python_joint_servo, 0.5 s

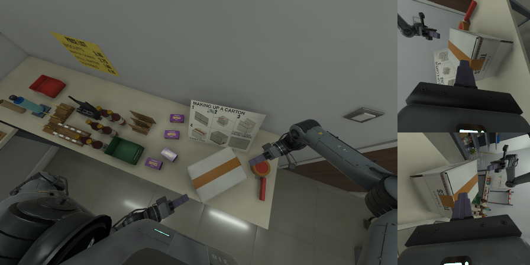R joints 82 35 -119 71 -71 66 73, 393 -190 253, -64 62 -45, -33 31 89, 0. L joints -5 56 -107 139 58 -9 84, 139 56 251, 64 -62 -45, -32 31 -89, 0. Torso joints 614. Base. Camera 213 19 901, 34 12 -93, 34 -94 0
right.servo_j([1.426, 0.607, -2.079, 1.235, -1.237, 1.158, 1.269])
right.gripper.move(0.000)
left.servo_j([-0.079, 0.969, -1.860, 2.422, 1.018, -0.155, 1.463])
left.gripper.move(0.000)
torso.move(0.614)
base.move(0.000, 0.000, 0.000)

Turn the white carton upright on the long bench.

right.servo_j([1.427, 0.604, -2.081, 1.232, -1.237, 1.160, 1.268])
left.servo_j([-0.077, 0.971, -1.860, 2.423, 1.016, -0.156, 1.464])
base.move(0.036, 0.014, 0.001)
